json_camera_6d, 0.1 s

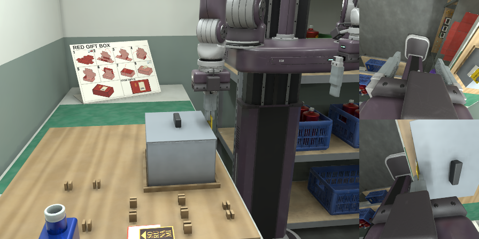R 82 -13 920, 0 94 33, -99 4 -10, 1. L 434 -72 832, 0 94 33, -99 4 -11, 94. Base. Camera 1277, 0 -94 -33
{"right": {"position": [0.082, -0.013, 0.920], "rotation": [0.112, 0.325, -0.939, -0.994, 0.040, -0.105], "gripper": 0.001}, "left": {"position": [0.434, -0.072, 0.832], "rotation": [0.118, 0.326, -0.938, -0.993, 0.043, -0.110], "gripper": 0.094}, "base": [0.000, 0.000, 0.000]}

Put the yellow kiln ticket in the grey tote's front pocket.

{"right": {"position": [0.083, -0.007, 0.922], "rotation": [0.113, 0.323, -0.940, -0.994, 0.040, -0.106], "gripper": 0.000}, "left": {"position": [0.434, -0.072, 0.833], "rotation": [0.118, 0.326, -0.938, -0.993, 0.043, -0.110], "gripper": 0.094}, "base": [0.000, 0.000, 0.000]}
